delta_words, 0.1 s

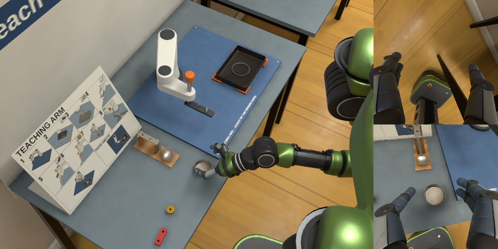R 80 1227 704, -56 65 51, 61 -10 79, 82, tips 0 -50 146, 12 49 147, -12 49 147. L -250 1363 198, -12 99 8, -19 -10 98, 126, tips 0 75 145, 12 -74 147, -12 -74 147. Base. Camera 2092, 1 82 57, 100 -1 0

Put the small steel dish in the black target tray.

R right 1 down 18 near 4 ccw 2 tipright 2 open 1t500500500i500500500m500500500 L right 0 tipaway 0 B500500500
